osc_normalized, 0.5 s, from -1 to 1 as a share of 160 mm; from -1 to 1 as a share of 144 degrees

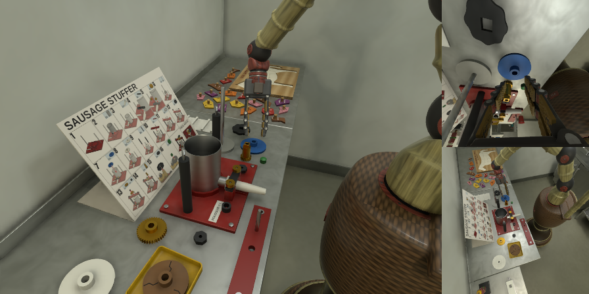R 520 -111 72, -26 43 -86, -86 -51 1, 46. Camera 185 618 560, 45 -68 -58, -83 -56 2

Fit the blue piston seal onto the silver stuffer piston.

[0.009, 0.005, -0.185, 0.002, -0.003, 0.000, 0.31]
